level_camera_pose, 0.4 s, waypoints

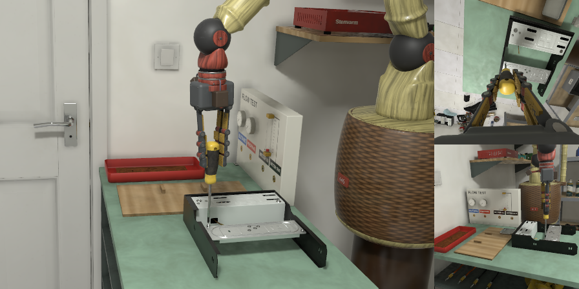R 8 383 1231, 5 100 -1, 86 -3 51, 31. Camera 620, 1 27 96, 100 -5 0
R502596558505600499586497551031

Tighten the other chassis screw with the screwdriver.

R502598558505600499580497559022
